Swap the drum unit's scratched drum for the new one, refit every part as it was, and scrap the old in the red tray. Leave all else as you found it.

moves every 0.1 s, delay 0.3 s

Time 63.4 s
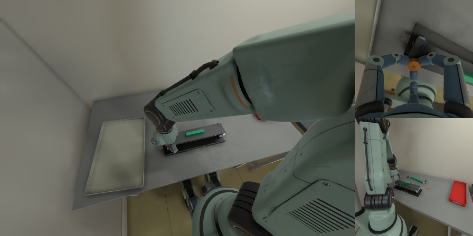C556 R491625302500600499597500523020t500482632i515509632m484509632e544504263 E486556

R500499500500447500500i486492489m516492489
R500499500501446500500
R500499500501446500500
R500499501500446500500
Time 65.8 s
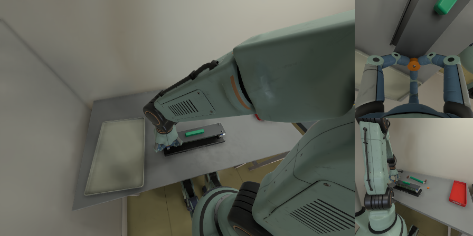C556 R491624302500600500537500407020t500482632i516508632m484509632e544504263 E486556

hold
hold
Rt500505497i493496495m507496495
Rt500501500i499500500m501500500
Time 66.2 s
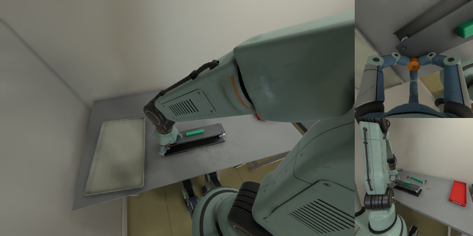C556 R491624302500600500569500428021t500482632i516509632m484509632e544504263 E486556

R499499500500502500500t500498500i502501500m498501500
R499499500500507500500t500495500i503502500m497502500
R500500500500525500500
R500500500500544500500m498501500
R500500500500553500500
R500500500500556500500i501501500
R500500500499556500500
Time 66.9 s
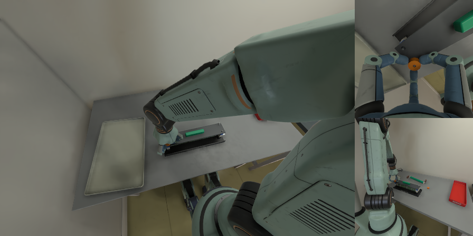C556 R491624302500600500555500417028t500478632i519511632m481511632e544504263 E486556

R500500500499554500500t500500501i501501500
R500500500500554499500t500500501
R500500499500555499500m499501500
R500500500500555500500
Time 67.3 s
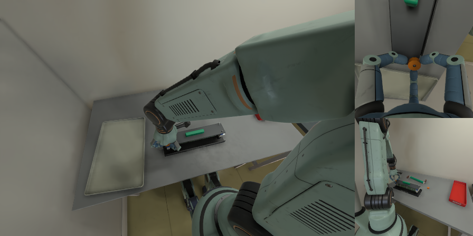C556 R491624302500600500476500403030t500477632i520511632m480511632e544504263 E486556

R500500500500555500500
R500500500499555500500
R500500500499554500500
R500500500500556500500
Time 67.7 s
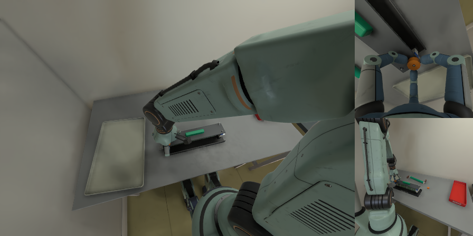C556 R491624302500600500413500451031t500477633i520512632m479512632e544504263 E486556

R500499500500555500500
R500499500500555500500
R500500500500556500500
R500500500500556500500
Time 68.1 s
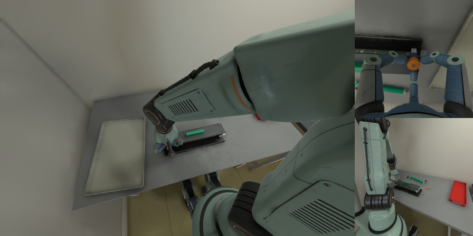C556 R491624302500600500405500532031t500477633i520512632m479512632e544504263 E486556

R500500500500555500500
R500500500500555500500
R500500500500555500500
R500500500500555500500
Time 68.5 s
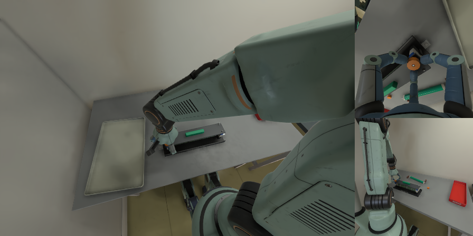C556 R491624302500600500460500592031t500477633i520512632m479512632e544504263 E486556

R500500500500556500500
R500500500500555500500
R500500500500555500500
R500500500500555500500
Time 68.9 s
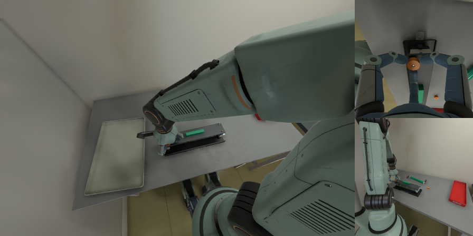C556 R491624302500600500541500591031t500477633i520512632m479512632e544504263 E486556

R500500500500556500500
R500500500500556500500
R500499500500552500500
R500499500500532500500
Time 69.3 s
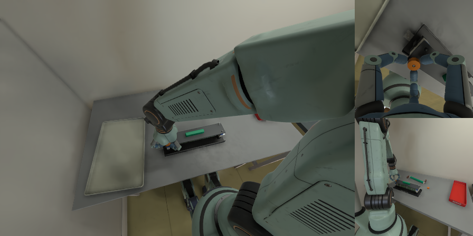C556 R491624302500600500595500531031t500477633i520512632m479512632e544504263 E486556

R500500500500511500500
hold
hold
R500500500500499500500t500505500i496497500m504498500
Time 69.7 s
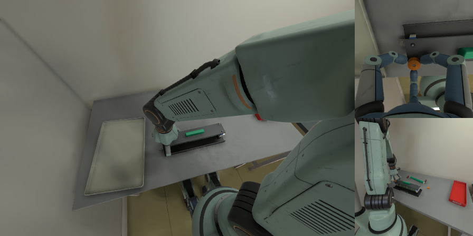C556 R491624302500600500593500463031t500477633i520512632m479512632e544504263 E486556

R500500500500498500500
R500500500500497500500m504498500
R500500500500496500500t500503500i496498500m501499500
R500500500500490500500t500505496i491495494m509495494
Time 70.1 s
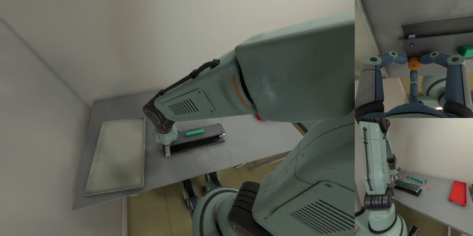C556 R491624302500600500592500462030t500478633i520512632m480512632e544504263 E486556

R500500500500481500500t500512492i483490487m517490487
R500500500500466500500t500512491i483490486m518490486
R500499500500453500500t500510493i485491488m516492489
R500499500500448501500
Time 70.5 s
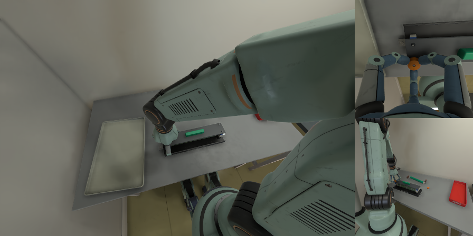C556 R491624302500600500595500470023t500482633i516510633m482510632e544504263 E486556

R500499500500446501500i485490487m517492488
R500499500500447500500t500511492i484489486m518491487
R500499500501447500500
R500499500500447500500i484489487m517492488
